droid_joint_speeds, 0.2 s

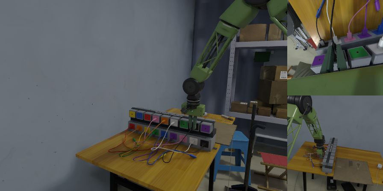R joints 14 36 114 -14 29 88, 751 -201 118, 0 -12 -99, 100 0 0, 10. Torso joints 574. Base. Camera 457 751 472, 53 -83 -18, -84 -54 1

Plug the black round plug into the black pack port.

[0.00, 0.00, 0.00, 0.00, 0.00, 0.00, 1.00, 0.000, 0.000, 0.000, 0.00]
